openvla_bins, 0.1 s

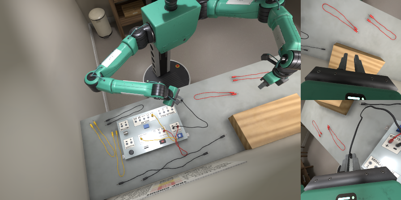R 186 0 929, 69 22 69, -37 93 6, 11. L 583 -76 774, 10 38 92, 88 -46 10, 22. Base. Camera 1033, -10 -38 -92

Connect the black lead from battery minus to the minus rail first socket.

120 133 133 103 129 121 0 128 128 128 128 128 128 52 128 128 128
